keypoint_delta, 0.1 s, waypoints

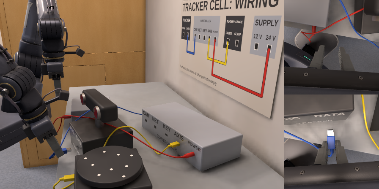R -240 365 618, 30 94 17, 48 1 -88, 15. L -292 262 818, 1 100 0, 32 0 -95, 30. Base. Camera 415, 0 30 95, 100 0 0

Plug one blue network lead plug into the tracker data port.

R504500502507500487493500513 L500499500500501500500501500
